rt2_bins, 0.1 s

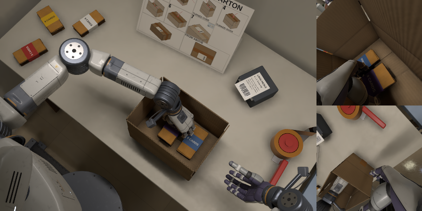R 555 -327 247, -20 96 -21, 5 -20 -98, 96, tips 15 -12 123, 21 105 125, 4 106 126, -13 107 122, -28 104 102. L 554 -72 54, -5 24 -97, -20 95 24, 74, tips 15 -2 125, 22 -91 126, 4 -91 125, -13 -91 122, -27 -93 108. Base. Camera 273 -303 1317, 22 25 -94, 76 -65 0

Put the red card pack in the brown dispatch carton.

0 128 128 128 128 128 128 0 128 128 128 128 128 128 128 128 128 128 128 128 128 128 128 128 128 150 128 128 128 58 128 128 128 128 128 128 128 128 128 128 128 128 128 128 128 128 128 128
